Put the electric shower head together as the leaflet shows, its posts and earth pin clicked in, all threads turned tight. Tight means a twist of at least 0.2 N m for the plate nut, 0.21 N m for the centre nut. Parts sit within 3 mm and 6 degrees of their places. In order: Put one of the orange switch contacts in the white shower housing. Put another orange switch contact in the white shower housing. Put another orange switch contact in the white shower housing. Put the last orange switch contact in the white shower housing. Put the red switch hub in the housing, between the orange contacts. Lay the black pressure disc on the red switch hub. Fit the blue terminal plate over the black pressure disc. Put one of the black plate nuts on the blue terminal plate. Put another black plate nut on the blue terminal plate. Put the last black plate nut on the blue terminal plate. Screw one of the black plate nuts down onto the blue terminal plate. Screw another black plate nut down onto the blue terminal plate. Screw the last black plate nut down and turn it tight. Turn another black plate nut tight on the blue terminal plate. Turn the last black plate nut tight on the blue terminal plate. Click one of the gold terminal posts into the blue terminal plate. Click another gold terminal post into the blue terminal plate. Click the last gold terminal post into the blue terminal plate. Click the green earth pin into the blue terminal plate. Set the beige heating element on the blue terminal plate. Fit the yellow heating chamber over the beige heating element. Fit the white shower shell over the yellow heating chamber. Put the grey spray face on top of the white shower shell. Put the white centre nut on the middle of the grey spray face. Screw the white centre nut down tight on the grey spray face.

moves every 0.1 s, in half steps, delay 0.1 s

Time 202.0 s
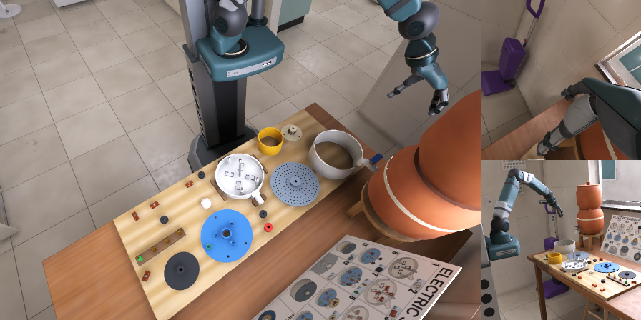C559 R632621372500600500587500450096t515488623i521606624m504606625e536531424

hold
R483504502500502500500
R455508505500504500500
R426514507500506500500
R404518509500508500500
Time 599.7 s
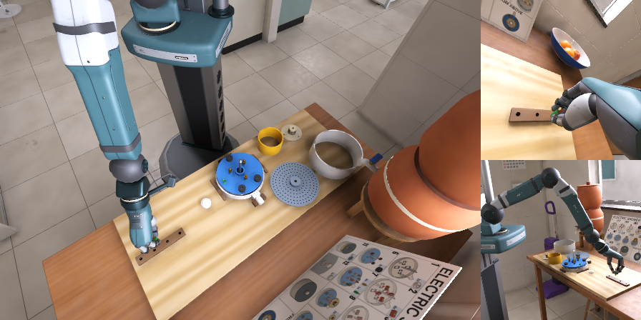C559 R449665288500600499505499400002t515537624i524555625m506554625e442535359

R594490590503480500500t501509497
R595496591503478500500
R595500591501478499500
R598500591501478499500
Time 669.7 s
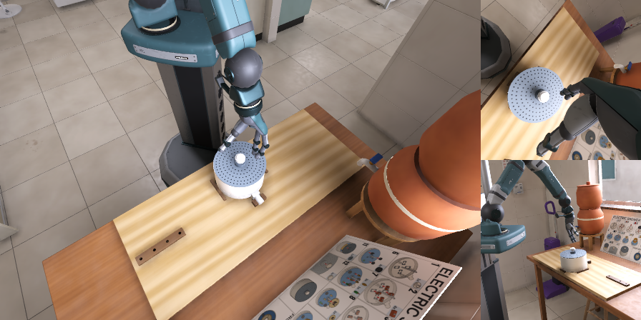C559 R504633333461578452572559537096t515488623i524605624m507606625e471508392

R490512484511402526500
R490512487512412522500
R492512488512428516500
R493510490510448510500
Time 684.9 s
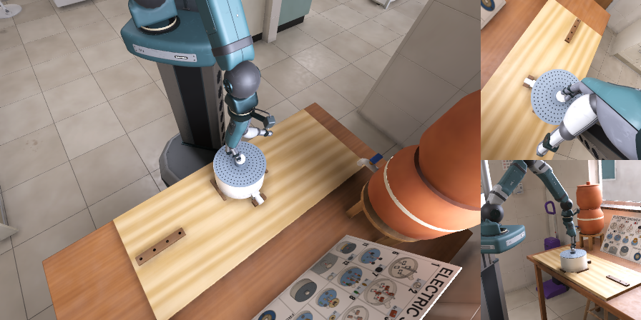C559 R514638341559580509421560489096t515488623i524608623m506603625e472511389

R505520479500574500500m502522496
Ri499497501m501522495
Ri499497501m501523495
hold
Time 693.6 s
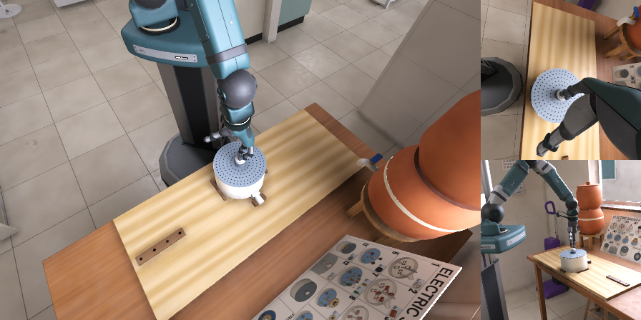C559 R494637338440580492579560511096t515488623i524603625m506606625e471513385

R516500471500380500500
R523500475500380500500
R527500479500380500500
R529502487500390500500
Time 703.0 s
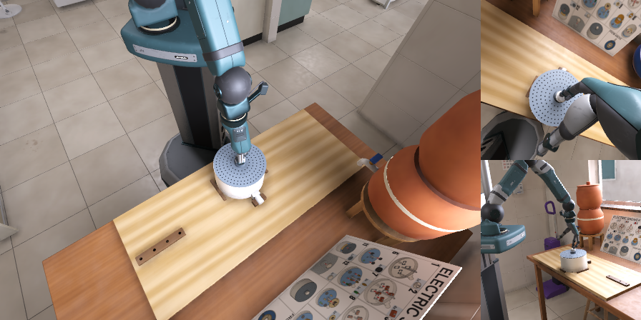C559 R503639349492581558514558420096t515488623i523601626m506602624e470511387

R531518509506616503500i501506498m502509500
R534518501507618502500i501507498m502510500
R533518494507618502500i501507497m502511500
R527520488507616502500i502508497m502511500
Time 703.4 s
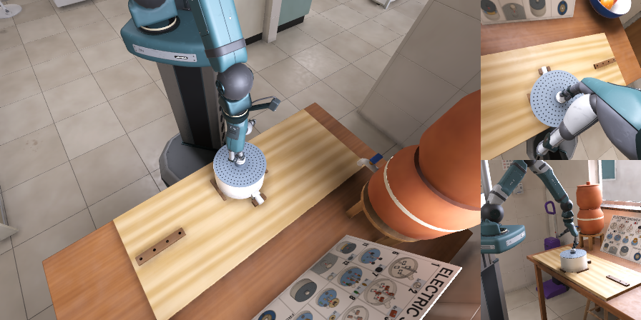C559 R510639347539580545451560436096t515488623i523603625m506604624e471510388

R523522481506618503500m503511500
R519522476504618502500i501508497m502512500
R515522472503618500500
R509522478500598500500i500508497
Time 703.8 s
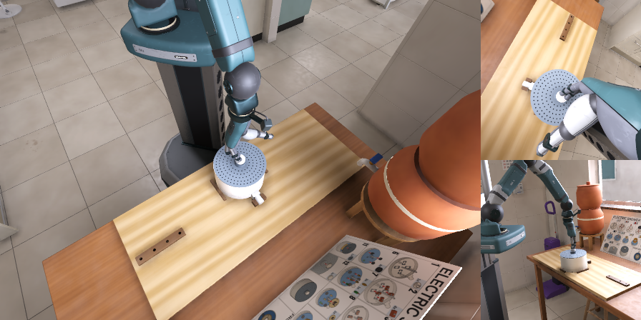C559 R514638340560580504420560495096t515488623i525605624m508605624e473511388

R507524487500554500500m500511501
R509522495499518499500i499498501m499512501
R510522499i499495502
Rm497513499
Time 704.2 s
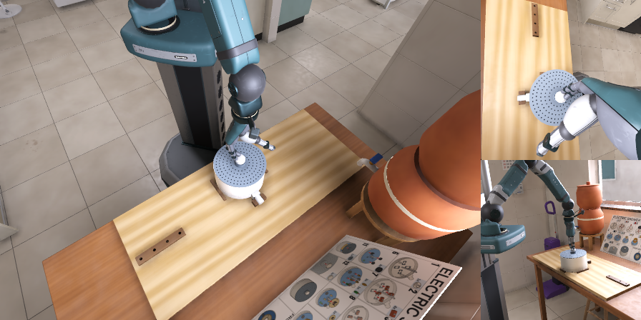C559 R514638338558581492420558515096t515488623i524609623m509605626e473512388

hold
Rm496513498
Rm495513498
hold
Rm495513498
Rm494513499
hold
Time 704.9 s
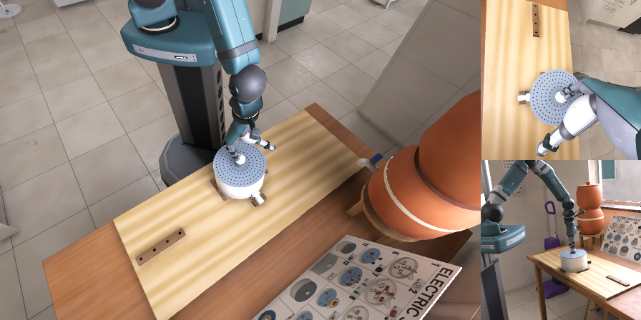C559 R514638338558581492420558515096t515488623i524607624m508606625e473512388

Rm494513499
Rm494513499
R507518502493498496500t500514502i500486502m497495501
R504502502490484493500t500517501i500483501m499489500
R500488500485462490500i500486501m499489500
R492478497478434488500t500510500i500489500m501489500
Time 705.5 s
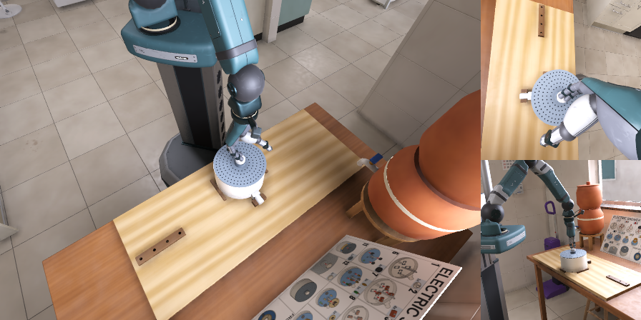C559 R514638338561579497421561500075t515503624i524590625m506597625e472511389

R482478498473414492500t500513500i500488500m500488500
R484484498469404496500t500513500i500489500m500488500
R489490497466402502500t500505500i500495500m500488500
R489494500464400506500t500503500i500496500m500490500
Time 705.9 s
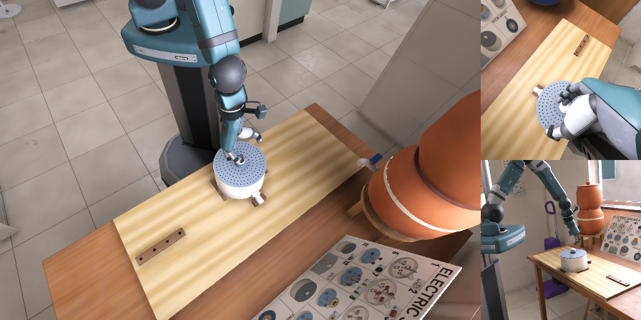C559 R511634338557579521444557440049t515516624i524578626m506582626e466506391

R487498501462400512500t500502500m500495500
R491506503460400516500t500499500i500499500m500499500
R494514506457400522500t501504499i500497499m500497499
R496520507454400524500t500501500i500499500m500499500
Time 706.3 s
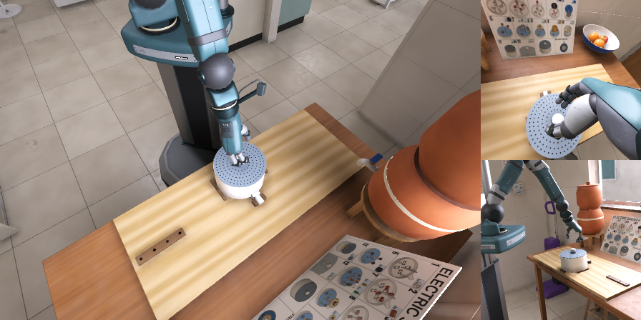C559 R507635338528592529498530405044t515517624i524576625m506577625e465505392

R497526508453400529500t500507499i500496500m500496499
R498532513450402531500t500500501i500501500m500499500
R498536513448406533500t500499500i500501500m500501500
R498536513451418533500m500501500
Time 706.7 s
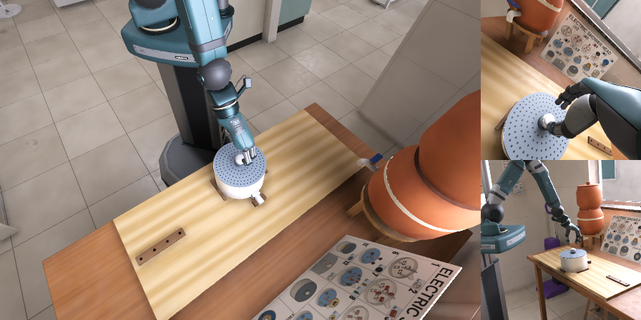C559 R505642339494600500560504420040t515519624i524575625m506575625e468508390

R497530511458432529500t500499500m500501500
R498522510470452521500
R500514506481472512500
R500506503491488505500
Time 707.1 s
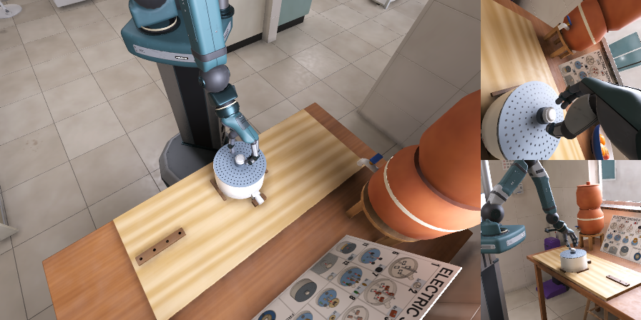C559 R505647340483595473585500447042t515518624i524575625m506575625e472511388

hold
R500500500
hold
hold
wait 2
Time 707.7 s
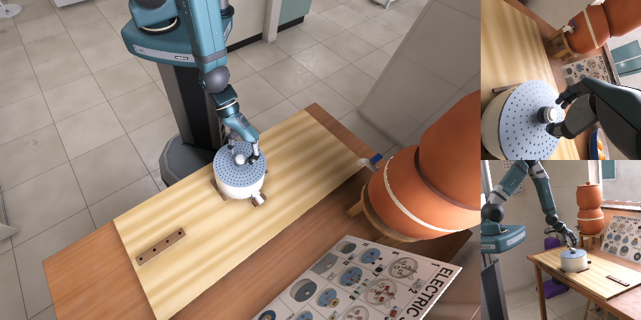C559 R505647340483594471586500449042t515518624i524575625m506575625e472512388

hold
hold
R500502500
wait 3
R499508501
R500516500
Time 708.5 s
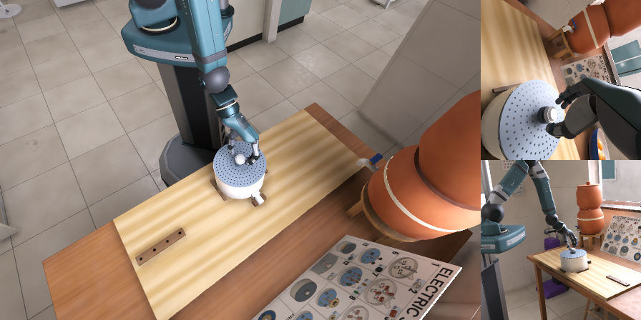C559 R505647340483594471586500449042t515518624i524575625m506575625e472512387

R500520500
R501520501
R500514503
hold
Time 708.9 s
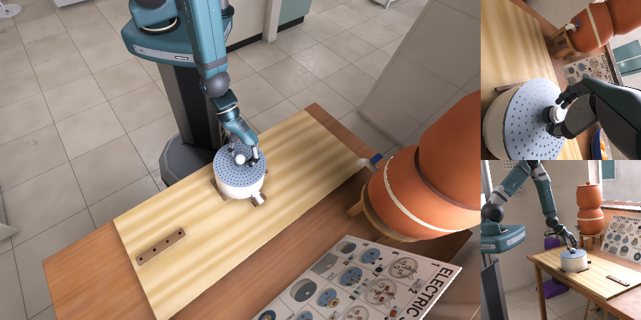C559 R505651340483594471586500449042t515518624i524575625m506575625e474515385

R500500500
hold
Rt500505500i500495500m500496500
hold
Rt500505500i500495500m500496500
Rt500504500i500495500m500496500
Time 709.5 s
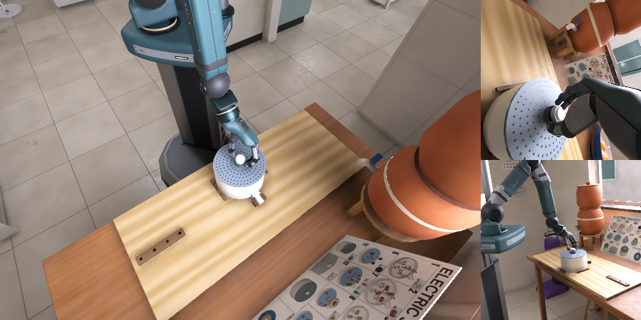C559 R505651340483594471586500449034t515522624i524571625m506572625e474515385

Rt500504500i500495500m500496500
Rt500504500i500495500m500496500
Rt500499500i500499500m500496500
Rt500504499i500497499m500499499
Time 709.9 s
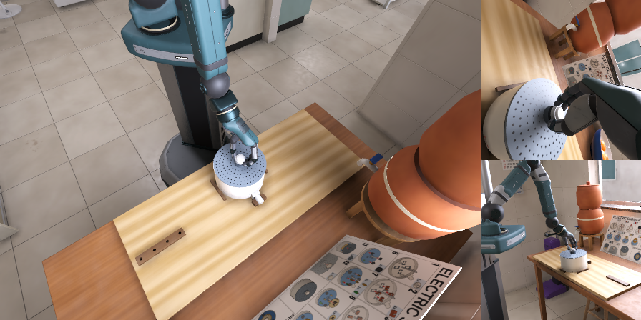C559 R505651340483594471586500449025t515527624i524566625m506567625e474515385

Rt501516496i499492498m500494498
Rt502526492i498488497m500490496
R499500499501502499500t503528490i498486496m499488495
R499498496512516492500t503528490i498485495m499487495
R497498494522534485500
R497498494525542479500
R496498493525546477500
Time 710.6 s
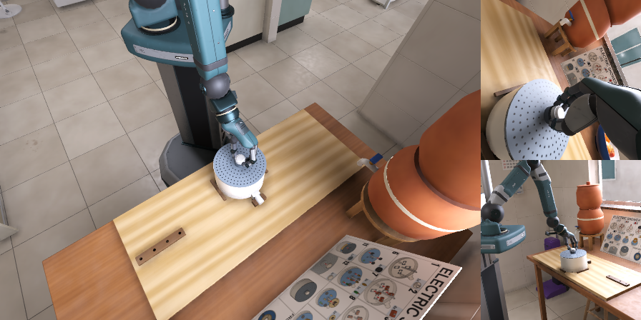C559 R505651340487598484577500436023t513528624i525565625m506567624e473515384

R494498494522546476500
R493498493520546475500
R492498494516546473500t510527490m500487495
R490500496513548471500
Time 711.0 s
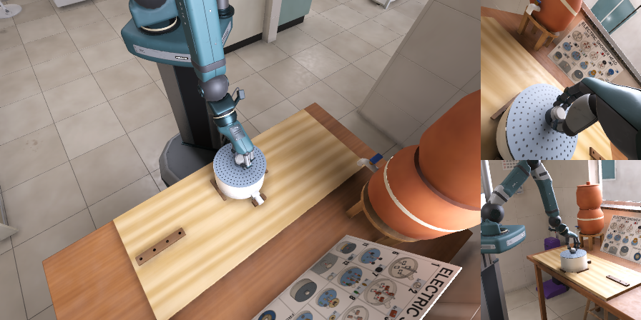C559 R505651340502600501551500414022t509528624i525563625m506567625e472515383

R489500497512546469500
R489500497511546468500t513527490m499485495
R489500500509544466500
R489502500506540466500t515527490i496486495
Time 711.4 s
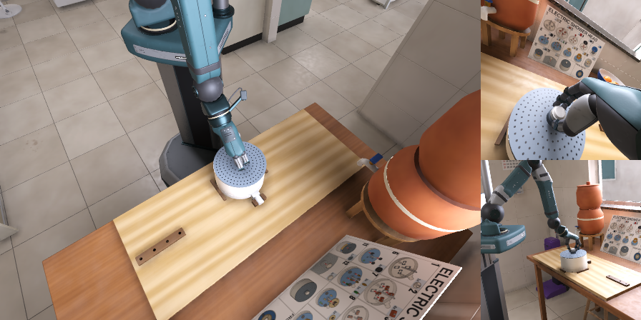C559 R505651340526596505521499402022t509529623i525564625m507568625e471516381

R490502498503526477500
R493500498
Rt515527490
hold
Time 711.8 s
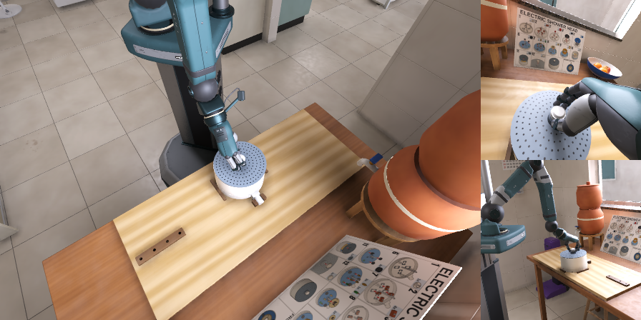C559 R504651340538592502507500400022t510529623i525565626m506568625e471517380

hold
hold
Rt514527490i496484494
hold
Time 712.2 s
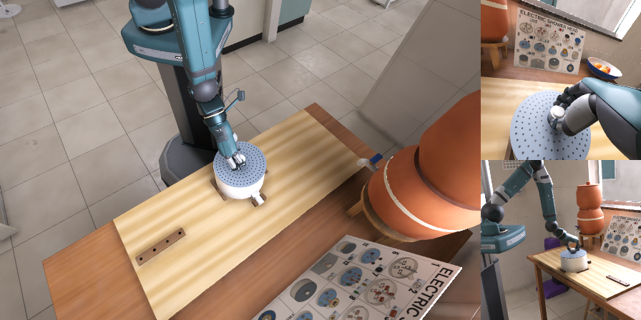C559 R504651340538592502507500400023t512529624i525565626m506568625e471517380

hold
Rt513525491i497485495m499487496
Rt506512497i499493498m500494498
Rt499500500i500501500m500501500
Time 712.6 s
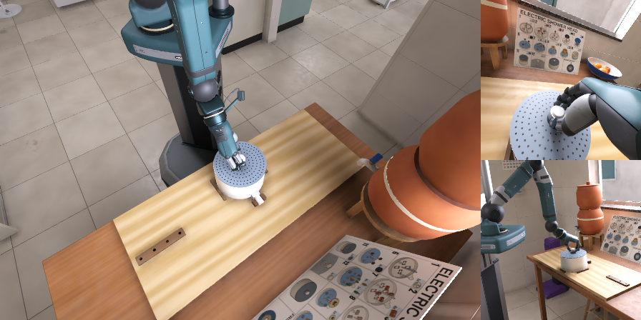C559 R504651340538592502507499400023t514528624i524566626m506567625e471517380

Rt499498500i500503500m500503500
Rt500496500i500504500m500505501
Rt501490499i499509499m500510500
Rt502491500m500507500
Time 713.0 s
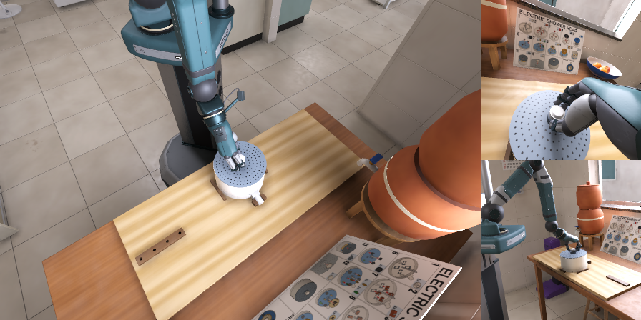C559 R504651340539592502506500400031t513524624i525570626m506571625e471517380

Rt502495500i499504500m500502500
hold
R503500500497482517500i500499500
R507498499493454539500
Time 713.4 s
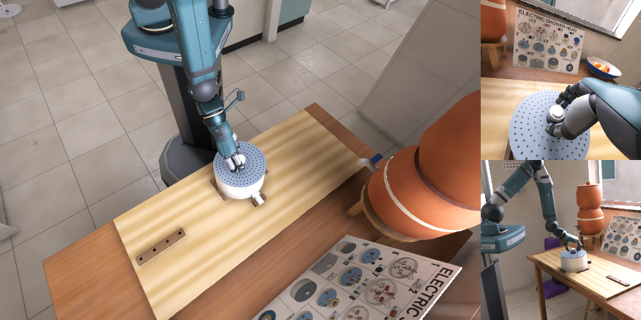C559 R504651340538593502507500400043t515518624i523576626m506576625e471517380

R510496499488436551500t500501500
R510496502482430551500
R510498504476428545500
R508500506471426542500
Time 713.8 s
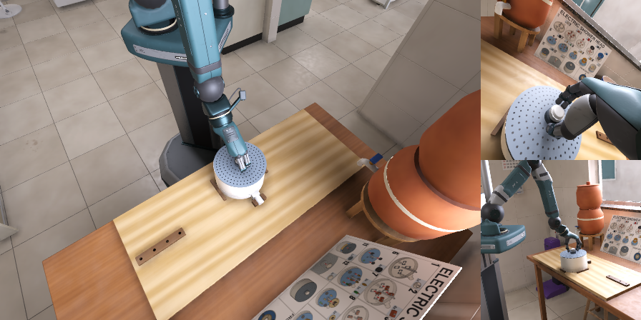C559 R504651340502600501551499414042t515518624i524575625m506575625e472515384

R507502510464428537500
R505502511458430534500
R503502509468450525500
R501502504486478511500
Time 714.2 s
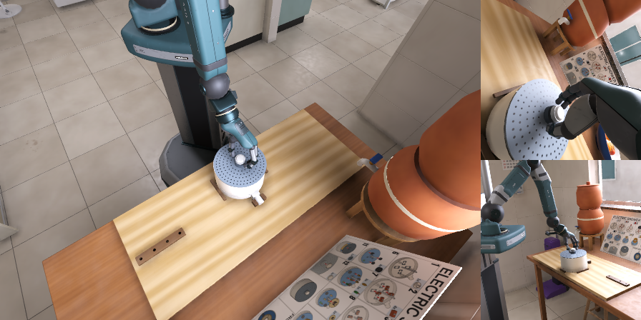C559 R505651340483594470587500450042t515518624i524575625m506575625e475515385

hold
hold
Rt500501500i500498500m500498500
Rt500504500i500496500m500496500
Ri500496500m500496500
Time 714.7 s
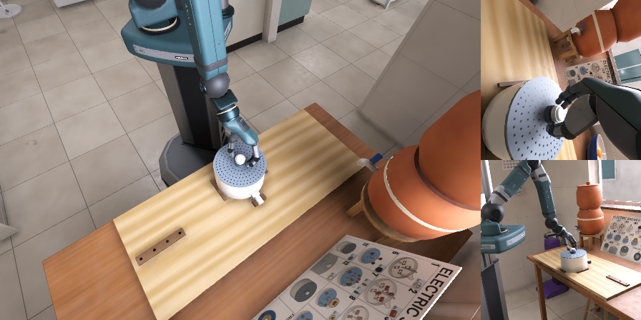C559 R505651340482592466589500454040t515519624i524574625m506574625e475516385

Rt500504500i500496500m500496500
Rt500503500i500496500m500496500
Rt500503500i500496500m500496500
Rt500503500i500496500m500496500
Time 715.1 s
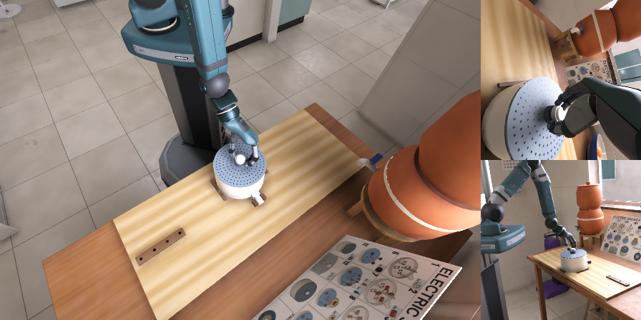C559 R505651340482592466589500454030t515523624i524569625m506569625e475516385

Rt500503500i500496500m500495500
Rt500501500i500501500m500501500
Rt500507499i500497499m500497499
Rt501518495i499491497m500492496
Rt503527491i498486496m500486495
Ri498486496
R499498499509512495500t502526491i498485496m499486495
R499496496522532485500
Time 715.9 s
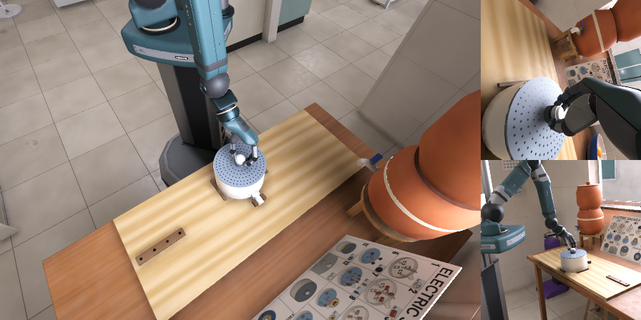C559 R505652340482593467588500453024t516527624i524566625m507567625e475515385

R497496494527544479500i498486496
R496496493527548477500
R494498494526548475500
R492498494523550475500t507526491i498489496
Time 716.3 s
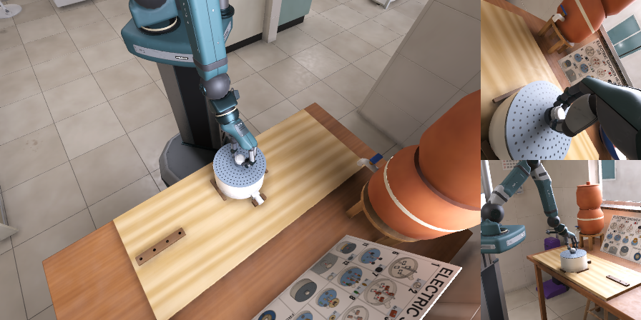C559 R505651340490599490570500429023t511527624i524564625m506567625e473515384

R492498494520550472500
R490498496516550471500t511526491m500485494
R489498497515550469500
R489500497512548466500t514526491
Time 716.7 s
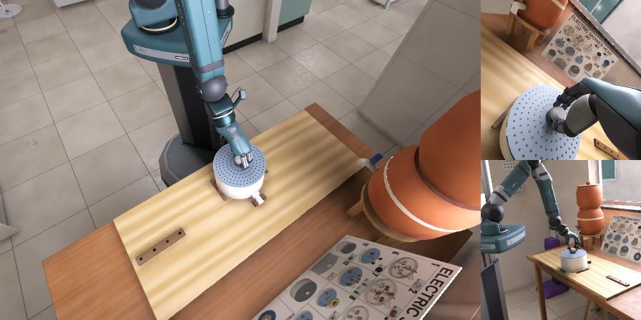C559 R505651340510599504541500409022t508528623i525563625m507568625e471515383

R487502498509548466500
R486502500507546463500t517526491m498483493
R487502498505534473500
Rt510525491i497490497m498482493
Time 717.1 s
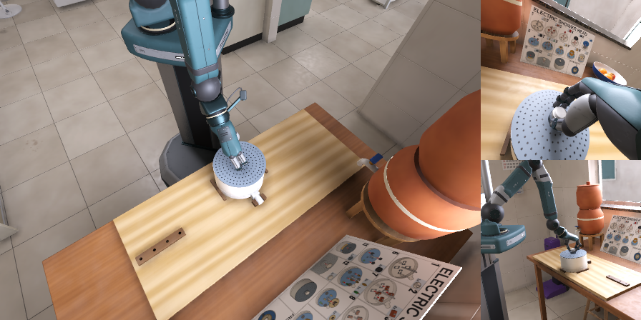C559 R505651340536593503510499400019t518530623i525561624m507568625e471517380

Rt501521492
hold
Rt494516494m499484494
hold
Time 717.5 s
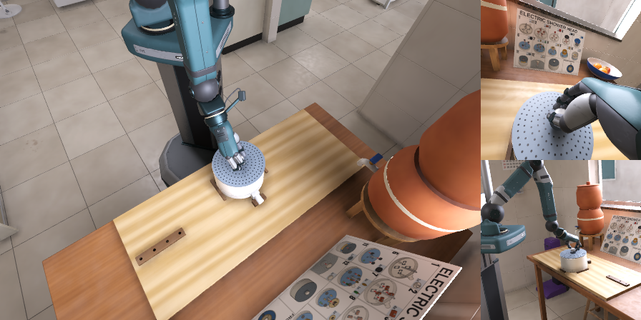C559 R505651339539592502506499400011t525535622i523558624m506565624e471517380

Rt495514495i499496498m499486495
R491504505t497507498i499498499m500494498
Rt500500499i500501500m500501500
Rt500498500i500502500m500503500
Rt499496500i500503500m500504500
Rt494488501i500512500m500509500
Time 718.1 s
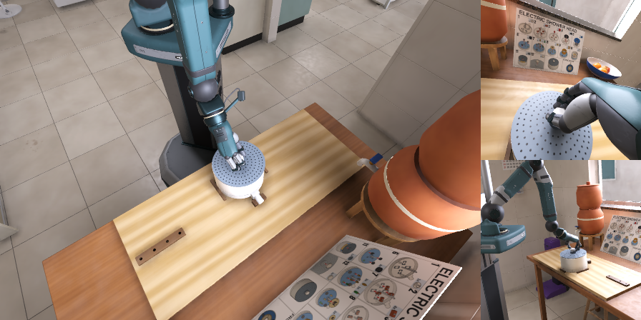C559 R504651339539592502506500400017t528533622i524562624m507568624e471517380

R497500503500500500500t490485502i500514501m500511501
Rt488486501i499512500m500505500
Rt493495501i500505501m500500501
Rt497500500i500500501
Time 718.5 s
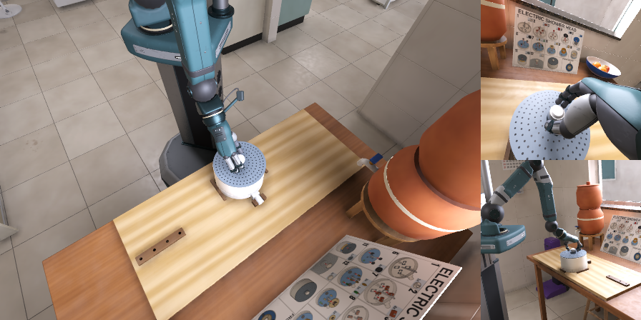C559 R504651340539592502506500400045t516517624i523577625m507577625e471517380

Ri500498500
Ri500498500
hold
hold
R504498499497476520500
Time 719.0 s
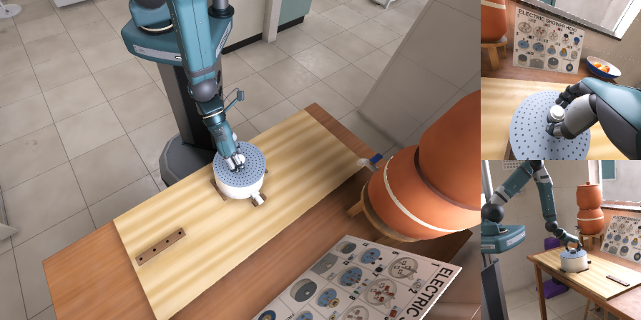C559 R504651340539592502506500400042t515518624i524575625m507576626e471517380

R507498499492452541500
R508498500488438548500
R510498502485436545500
R510498504479434542500
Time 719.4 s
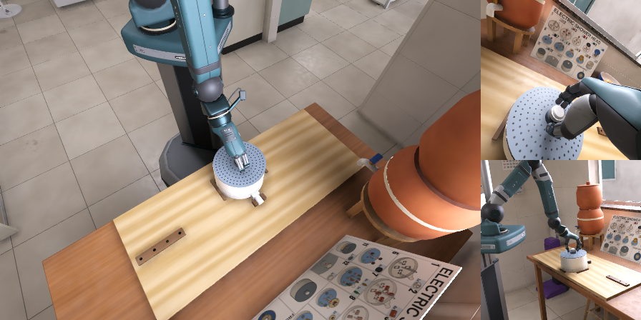C559 R504651340507600503544499410042t515518624i524575626m507576626e471515383

R508498506474434539500
R505500509469434535500
R505502509468440530500
R503502506478462518500
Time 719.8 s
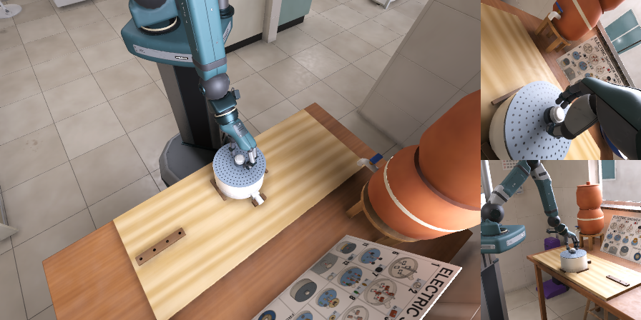C559 R505651340485597479580500440042t515518624i524575626m507576626e473515385

hold
R499500501499498501500
hold
hold
hold
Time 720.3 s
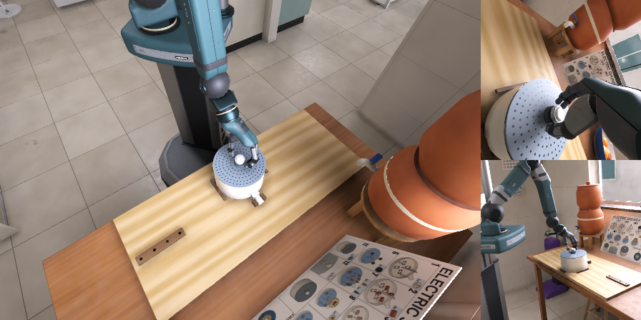C559 R504651340483595475584500446042t515518624i524575626m507576626e474515385

hold
R499500499
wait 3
Rt500504501i500495500m500494500
hold
Rt500504500i500495500m500494500
Rt500506500i500495500m500494500
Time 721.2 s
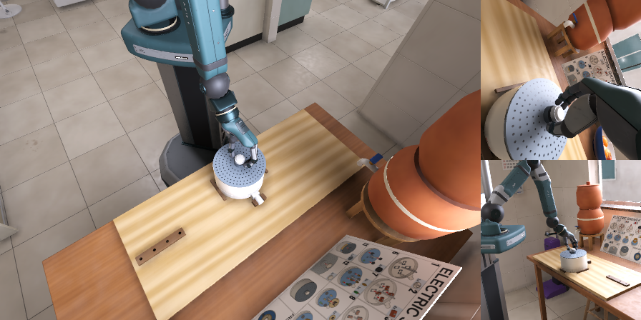C559 R504651340483595475584500445034t515521625i524571626m507571626e474515385

Rt500506500i500495500m500494500
Rt500505500i500494500m500497500
Rt500505498i500497499m499496498
Rt501516495i499493497m499491496
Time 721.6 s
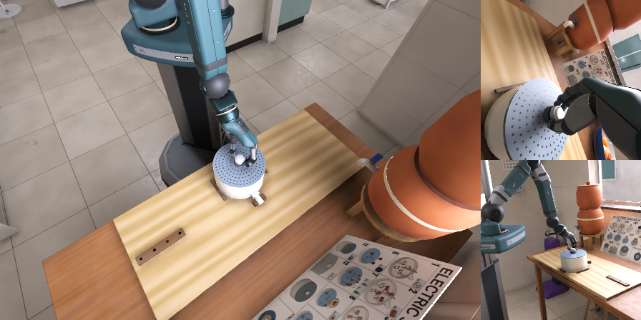C559 R504651340483595475584500445026t515525625i524567626m507567626e474515385

Rt502526491i498488496m499487494
Rt503528490i498486496m499485494
R499498499506510494500
R499498496516526488500t501520494i499490497m500489496
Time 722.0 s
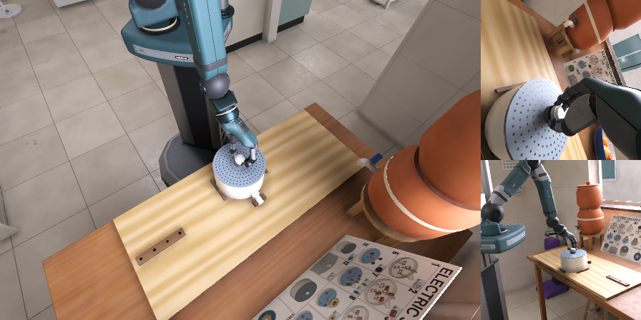C559 R504651340484596477582500443023t516527624i524566625m506566625e474515385

R497496494523538481500t501518494
R496496493523544478500t502522493i498490497m500488495
R494498494522546476500t504525492i498489497m500486495
R493498496518546475500t506528490i498489496m499485494
